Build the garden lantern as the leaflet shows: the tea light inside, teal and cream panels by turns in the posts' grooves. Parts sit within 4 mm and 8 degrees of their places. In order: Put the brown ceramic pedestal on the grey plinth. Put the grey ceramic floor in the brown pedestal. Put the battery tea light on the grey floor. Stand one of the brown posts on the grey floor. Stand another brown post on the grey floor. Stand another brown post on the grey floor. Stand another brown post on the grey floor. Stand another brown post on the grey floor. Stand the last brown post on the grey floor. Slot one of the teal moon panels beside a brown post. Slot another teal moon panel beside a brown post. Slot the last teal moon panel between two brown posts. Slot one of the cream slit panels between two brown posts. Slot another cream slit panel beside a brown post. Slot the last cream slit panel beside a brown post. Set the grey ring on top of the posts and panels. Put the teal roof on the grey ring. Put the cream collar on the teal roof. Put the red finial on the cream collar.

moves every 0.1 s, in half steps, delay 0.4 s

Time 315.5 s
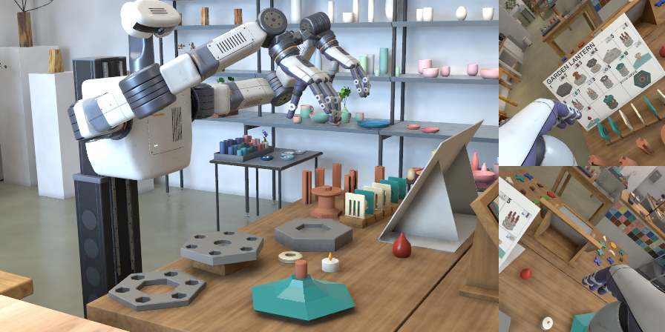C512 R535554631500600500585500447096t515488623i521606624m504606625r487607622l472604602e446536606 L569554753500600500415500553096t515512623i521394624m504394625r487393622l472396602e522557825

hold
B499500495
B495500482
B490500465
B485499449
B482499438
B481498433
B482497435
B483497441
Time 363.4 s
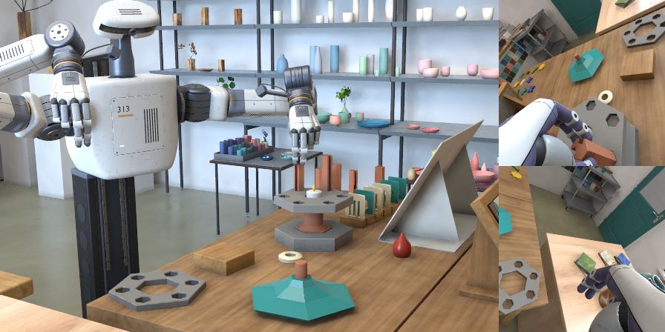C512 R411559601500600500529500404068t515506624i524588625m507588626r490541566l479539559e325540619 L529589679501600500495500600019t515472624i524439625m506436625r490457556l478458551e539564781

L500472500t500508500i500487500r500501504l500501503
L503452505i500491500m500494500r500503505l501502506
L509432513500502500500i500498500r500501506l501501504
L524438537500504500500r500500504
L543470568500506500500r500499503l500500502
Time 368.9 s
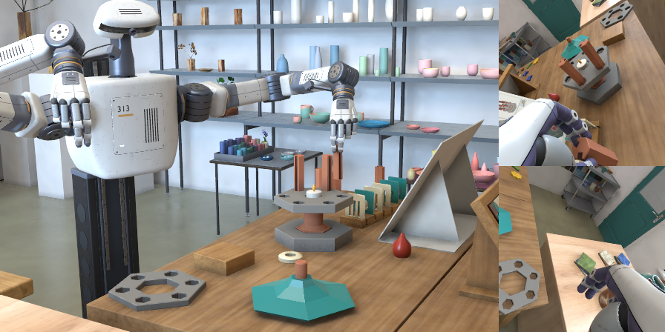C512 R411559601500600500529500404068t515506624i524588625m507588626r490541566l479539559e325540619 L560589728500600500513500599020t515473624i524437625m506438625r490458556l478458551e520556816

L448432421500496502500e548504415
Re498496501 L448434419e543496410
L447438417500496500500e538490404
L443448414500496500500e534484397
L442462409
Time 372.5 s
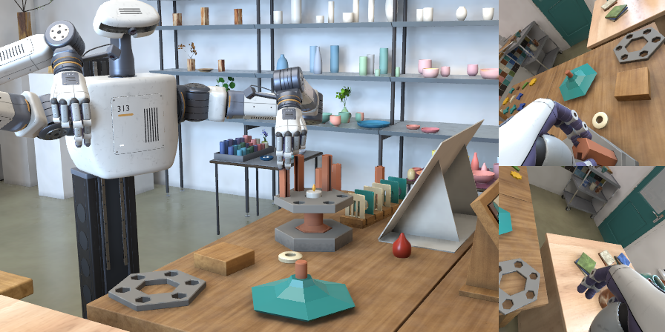C512 R411559601500600500529500404068t515506624i524588625m507588626r490541566l479539559e325539619 L520588664500600499503501600020t514473624i523437625m506437625r490457556l478458551e542567764

L500492500t500504500i500496500m500496500
L500480500t500508500i500490500m500489500r500501502l500501501
L500464500t501509500i500489500m500488500r500502504l500501504
L501442502t501506500i500492500m500492500r500501503l500501503
L503426511500502500500t501502500r500501506l501501505
L513424538500504500500
L524434570500504500500r500500504l500500503
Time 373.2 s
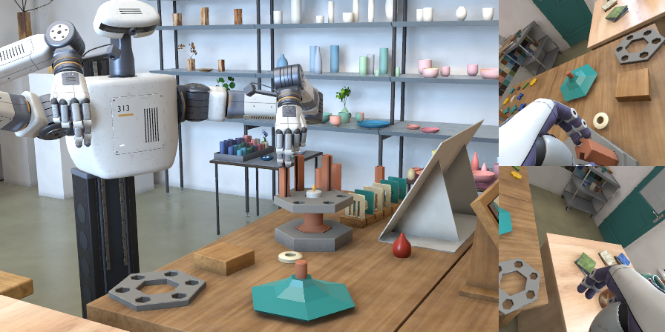C512 R411559600500600500529500404068t515506624i524588625m507588626r490541566l479539559e325539619 L520586665500600499503501600034t514479625i524430625m506430626r490458557l478459551e542566764

L534460597500504500500r500500502l500500502
L535486610500506500500r500500502
L536510612502508500500l501500501
L537524608502508500500l501500501
L535536606502508500500r500501501
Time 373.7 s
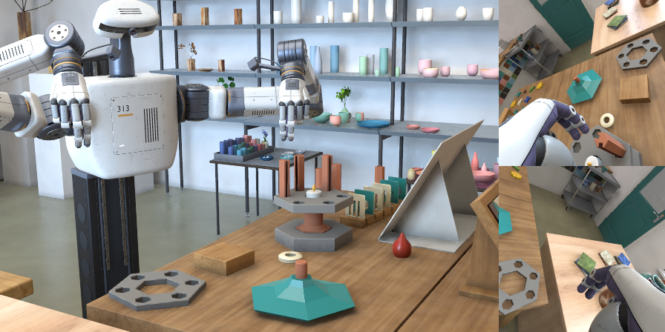C512 R411559600500600501529500404068t515506624i524588625m507588626r490541566l479539559e325539619 L523569674500600499505501600043t515483625i524424625m506424626r490459564l478460557e542561767

L534544603502508500500l500501501
L533550601502508500500
L533554599500508500500e427474603
L533556599500508500500e423476592
L533556599500508500500l501500500e428480575
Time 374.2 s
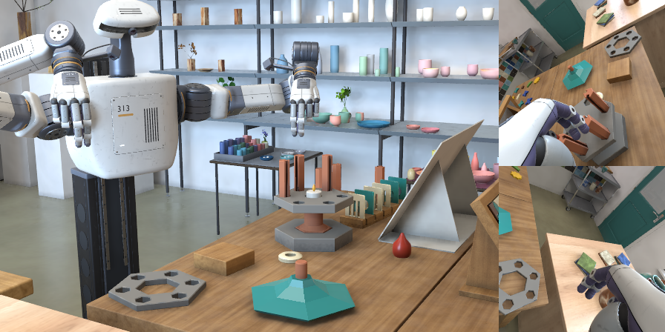C512 R411559600500600501529500404068t515506624i524588625m507588626r490541566l479539559e325539619 L532574701500600499511501599043t515483625i524424625m506424626r490460566l479460559e534560796

L533556599502508500500
L533556599500508500500
L533556599502508500500
L534554597500508500500
L531552592
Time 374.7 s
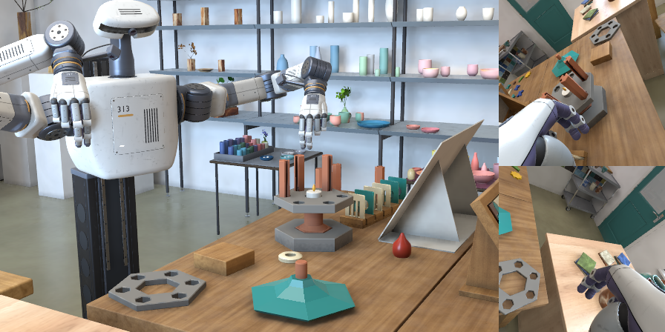C512 R411559601500600500529500404068t515506624i524588625m507588626r490541566l479539559e325540619 L540587726500600500518500598043t515483625i524424625m506424626r490460566l479461559e516555820

L528548585500506498500
L524540570
L519532556
L514524543
L511518532
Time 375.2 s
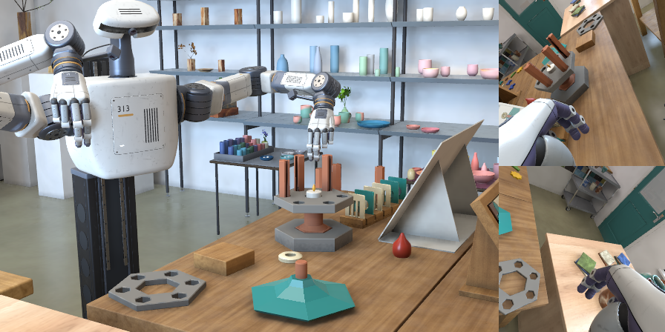C512 R411559600500600500529500404068t515506624i524588625m507588626r490541566l479539559e325540619 L548601750499600499523501597043t515483625i524424625m506424626r490460566l479461559e502551830

L506510516502502500500
hold
L500500500
hold
hold
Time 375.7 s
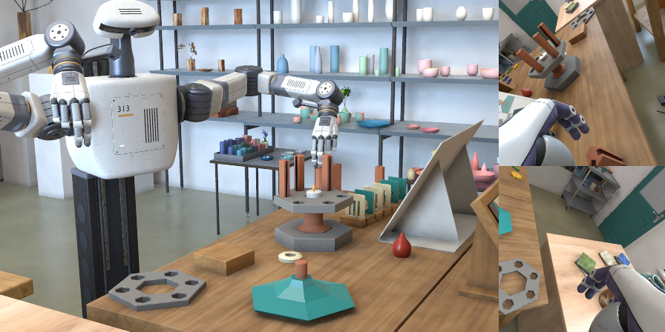C512 R411559601500600500529500404068t515506624i524588625m507588626r490541566l479539559e325540619 L552607762500600500525500597043t515483625i524424625m506424626r490460566l479461559e497551833

L500512500t500494500i500505500m500505500
L500524500
L500532500i500505500m500505500
L498532500498498500500t500495500i500505500m500506500
L498526500t500495500i500505500m500505500
L500518500t500495500i500505500m500506500
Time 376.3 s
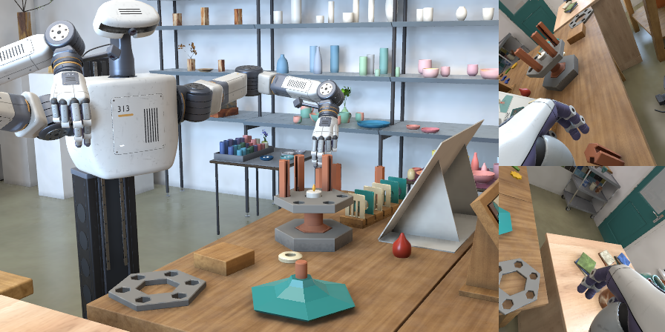C512 R411559601500600500529500404068t515506624i524588625m507588626r490541566l479539559e325539619 L552608762500600501526500597041t515482625i524425625m506425626r490460566l479461559e498551833

Lt500494500i500505500m500506500
Lt500500499i500505500m500501500
Li500505500
Lt500495499i499501500m500503499
Lt500488498i499502499m500506498r500499498l500500499
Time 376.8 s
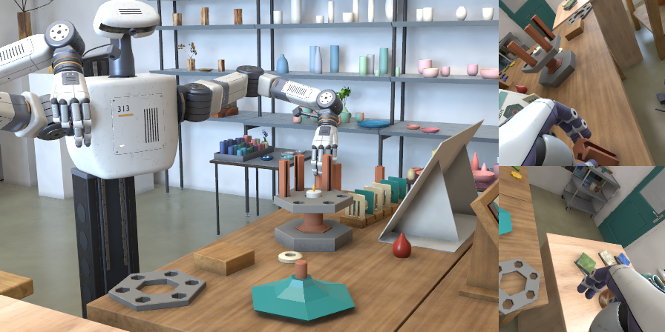C512 R411559601500600500529500404068t515506624i524588625m507588626r490541566l479539559e325539619 L551615762500600500525500597025t515474625i524434625m506434626r490460566l479461559e498551833

Lr500500497l501500497
Lt501488497i499504498m500506498
Li499505498r500500497l501500497
Lr500500497
L499492498m500507497l500500498
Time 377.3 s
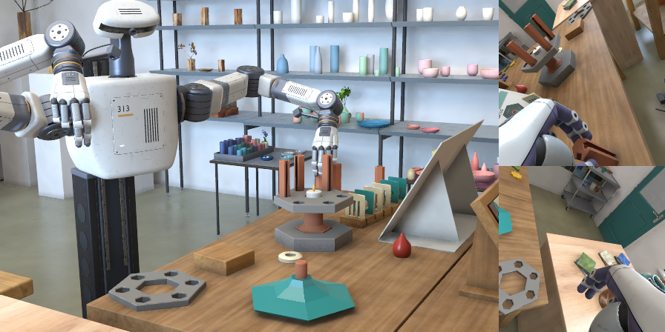C512 R411559601500600500529500404068t515506624i524588625m507588626r490541566l479539559e325539619 L552615762500600500525500597022t515473625i524436626m506436626r490460566l479461559e498551833

L500478494r500500497l500500498
L499462479500496500500
L501448455500492500500r500499497l500499498
L502438433500486500500
L503432414500480500500t501486497i500505499r500499498l500499498
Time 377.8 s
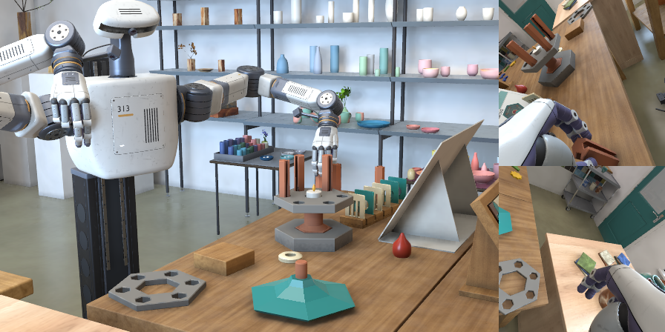C512 R411559601500600500529500404068t515506624i524588625m507588626r490541566l479539559e325539619 L552615762500600500525500597020t515472624i523437625m506436626r490460561l479461555e498551833

L503430406500472500500t501485496i499506499m500508497r500499498
L502430402500466500500t501484496m500509497l500499499
L502430402500464500500i499507498r500499499l500499499
L502432402500462500500r500498499e556516458
L501432403500462500500e565528446
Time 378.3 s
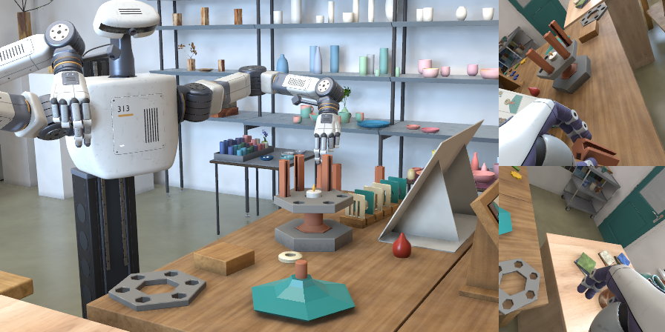C512 R411559601500600500529500404068t515506624i524588625m507588626r490541566l479539559e325539619 L552602750500600500516500599020t516472624i524437625m506436625r490459558l478460552e502550830

L503430404498460500500
L504428402498460500500
L502432402500460500500
L502432402500460500500
L502432400500460500500
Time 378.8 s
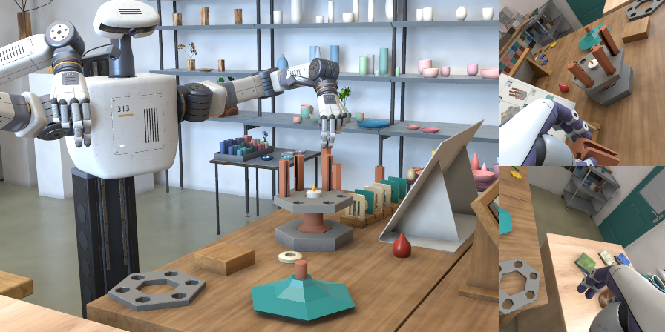C512 R411559601500600500529500404068t515506624i524588625m507588626r490541566l479539559e325539619 L553585726500600501486499599020t516472625i524437625m507436626r490457556l478459551e515553820

L503434398500460500500
L501442395500460500500
L502456391500460500500
Re500500500 L501476387500460500500e519478367
L503506389500462500500e507484388
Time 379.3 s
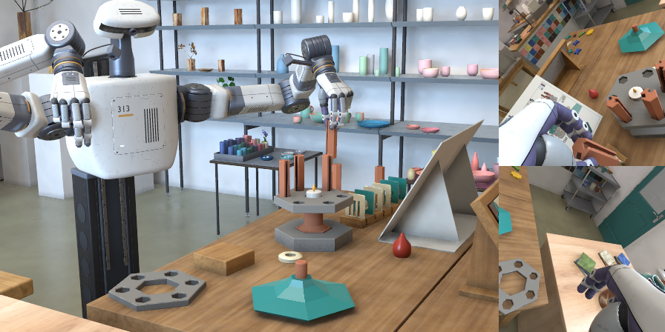C512 R411559601500600500529500404068t515506624i524588625m507588626r490541566l479539559e325539619 L554568701500600500454500589020t515472625i524437625m507436626r490457556l478459551e535561794

L503538398500466500500
L501566420500470498500
L501584447499474498500
L502584474498482500500
L500576490498488500500
